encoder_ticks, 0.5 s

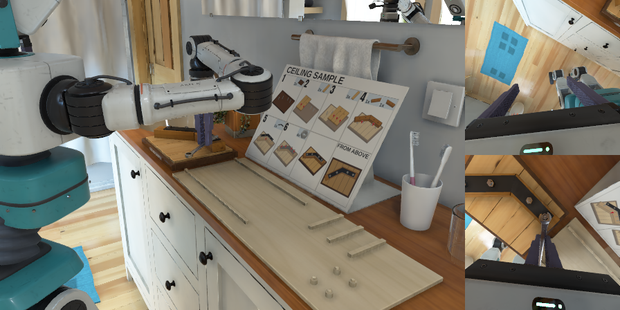R joints 94 54 -81 107 96 -101 53, 437 -257 72, 0 -1 -100, 2 -100 1, 13. L joints 156 67 -116 121 -51 108 -125, 290 300 223, 0 0 -100, 0 -100 0, 128. Torso joints 344. Base. Camera -497 -796 439, 84 41 -36, 43 -90 -1
3116,2663,1128,3267,3137,895,2647,13,3817,2815,733,3424,1469,3279,623,128,344,0,0,2048

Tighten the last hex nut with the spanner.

3116,2625,1128,3256,3140,896,2915,0,3817,2815,733,3424,1469,3279,623,128,344,0,0,2048
